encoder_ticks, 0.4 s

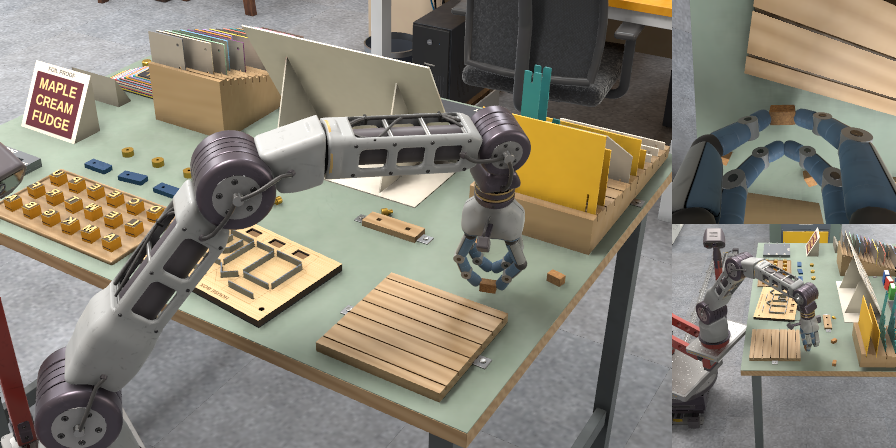R joints 17 32 63 7 82 -152, 938 -166 889, 9 10 -99, -69 72 1, 21, tips 18 -20 146, 18 18 146, -18 5 145, -18 -6 145. Torso joints 111. Base. Camera 124 -1143 1758, 41 74 -53, 87 -50 -3
2246,2411,2763,2126,2980,322,21,18,-20,146,18,18,146,-18,5,145,-18,-6,145,111,0,0,2048

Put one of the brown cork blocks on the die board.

2205,2325,2878,2115,2942,412,6,18,-11,143,18,5,142,-18,-6,140,-18,5,140,111,0,0,2048
